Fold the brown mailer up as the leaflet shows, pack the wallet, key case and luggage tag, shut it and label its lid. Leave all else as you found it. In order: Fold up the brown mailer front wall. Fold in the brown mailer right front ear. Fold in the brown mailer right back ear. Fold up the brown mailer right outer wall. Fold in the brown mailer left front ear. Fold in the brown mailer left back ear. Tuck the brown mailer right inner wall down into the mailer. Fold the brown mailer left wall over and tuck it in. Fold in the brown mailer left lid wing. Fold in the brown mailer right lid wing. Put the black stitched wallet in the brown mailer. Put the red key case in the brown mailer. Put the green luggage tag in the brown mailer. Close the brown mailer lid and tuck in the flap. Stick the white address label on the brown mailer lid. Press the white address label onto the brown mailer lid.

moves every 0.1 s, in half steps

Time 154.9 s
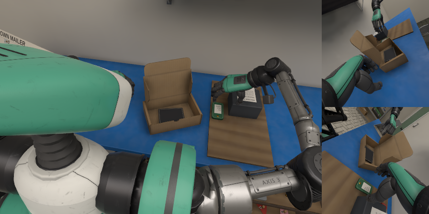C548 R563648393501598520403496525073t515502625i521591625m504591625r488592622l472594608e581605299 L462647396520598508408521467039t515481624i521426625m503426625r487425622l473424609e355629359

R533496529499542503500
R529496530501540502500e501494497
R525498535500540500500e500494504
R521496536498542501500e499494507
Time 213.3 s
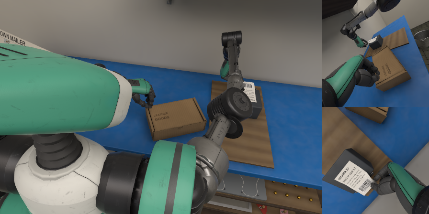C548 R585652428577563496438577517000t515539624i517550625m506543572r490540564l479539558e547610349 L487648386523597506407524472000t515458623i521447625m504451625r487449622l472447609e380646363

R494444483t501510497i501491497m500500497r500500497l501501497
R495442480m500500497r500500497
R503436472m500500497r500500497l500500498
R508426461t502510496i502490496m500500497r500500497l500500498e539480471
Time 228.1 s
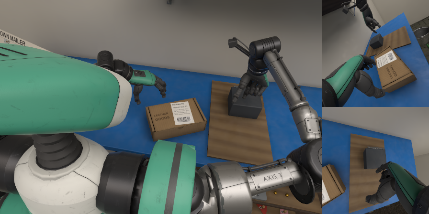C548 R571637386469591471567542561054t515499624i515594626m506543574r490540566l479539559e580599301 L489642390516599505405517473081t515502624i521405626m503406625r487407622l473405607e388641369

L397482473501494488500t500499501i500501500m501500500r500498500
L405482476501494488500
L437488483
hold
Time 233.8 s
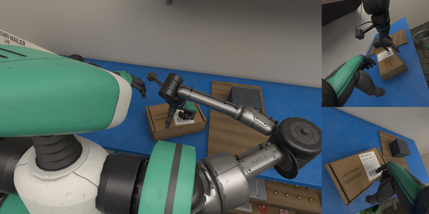C548 R514655372482597484572524566054t515499624i515594626m506543574r490540566l479539559e576603317 L472638385523597507407524470080t515501625i521406625m504406625r487405622l473405607e369643361

R501528497
R500522500
hold
R499504498
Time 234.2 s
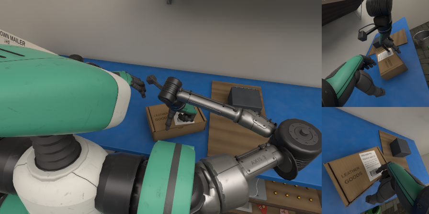C548 R514657373483597485572522566053t515499624i514593626m506543574r490540566l479539559e576604316 L471638385523597507407524470080t515501625i521406625m504406625r487405622l473405607e369643361

R500480500i501502499
R510448502
R528416504495500504500i500501500
R553414509494500507500e515472460
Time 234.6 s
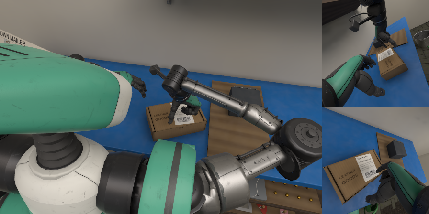C548 R517646373481597483571525565055t515499624i515595625m506543574r490540566l479539559e577601315 L472639385523597507407524470080t515501625i521406625m504406625r487405622l473405607e369643361

R577434515493500508500e518478448
R595460520493500508500i500499500
R604480525493500508500
R607492526493500508500
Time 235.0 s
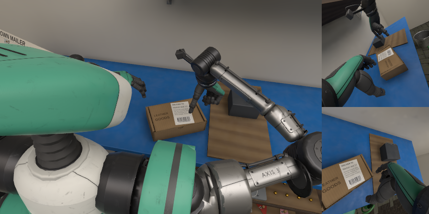C548 R536638377476594478570533564054t515499624i515594625m506543574r490540566l479539559e580599304 L472639385523597507407524470080t515501625i521406625m504406625r487405622l473405607e369642361

R607496526494500505500
R606494524495500504500
R608494523495500504500
R608496523494500505500
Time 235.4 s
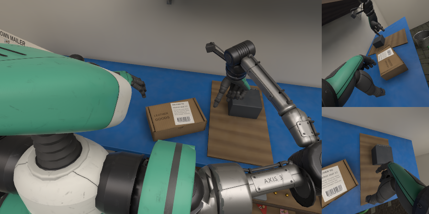C548 R557637382472592474568539562054t515499624i515594625m506543574r490540566l479539559e581600300 L472638385523597507407524470080t515501625i521406625m504406625r487405622l473405607e369642361

R607496526494500505500
R584496521495500504500
R544498510
hold
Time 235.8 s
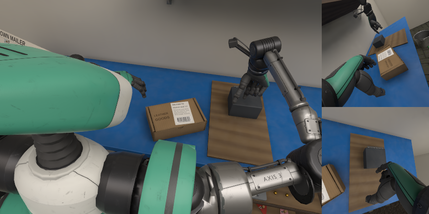C548 R571637385469590471567543561054t515499624i515594625m506543574r490540566l479539559e580600301 L472639385523597507407524470080t515501625i521406625m504406625r487405622l473405607e369642361

hold
hold
hold
hold
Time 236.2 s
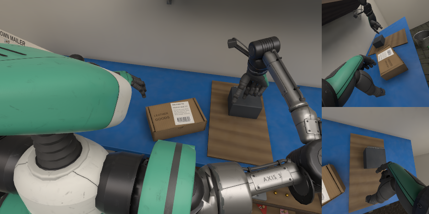C548 R571637385470591471567542561054t515499624i515594625m506543574r490540566l479539559e580600301 L472639385523597507407524470080t515501625i521406625m504406625r487405622l473405607e369642361

hold
hold
hold
hold
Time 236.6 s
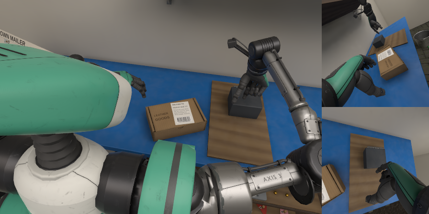C548 R571637385470591471567542561054t515499624i515594625m506543574r490540566l479539559e580600301 L472639385523597507407524470080t515501625i521406625m504406625r487405622l473405607e369642361

hold
hold
hold
hold
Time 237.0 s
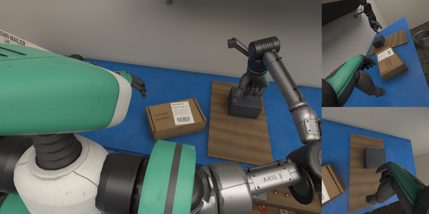C548 R571637385470591471567542561054t515499624i515594625m506543574r490540566l479539559e580600301 L472639385523597507407524470080t515501625i521406625m504406625r487405622l473405607e369642361

done
